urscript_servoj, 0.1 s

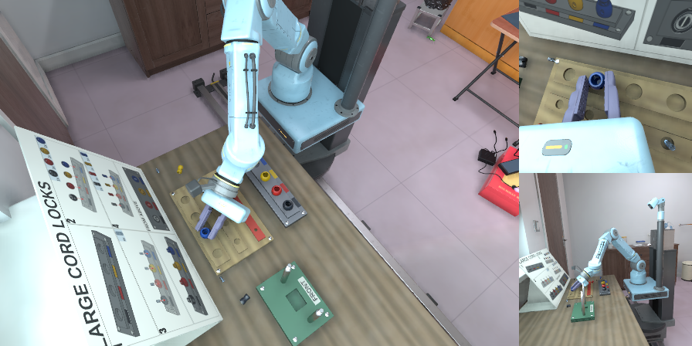R joints -19 38 28 101 -130 33 -68, 615 384 29, 77 33 -55, 40 -92 -1, 25. Torso joints 277. Base. Camera 682 671 695, -32 -43 -85, -83 55 4
servoj([-0.3268, 0.6604, 0.4912, 1.7599, -2.2704, 0.5777, -1.1874])
rq_move(168)
set_torso([0.277])
set_base([0.000, 0.000, 0.0000])

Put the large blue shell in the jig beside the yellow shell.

servoj([-0.3369, 0.6303, 0.4786, 1.7575, -2.2059, 0.5618, -1.2243])
rq_move(203)
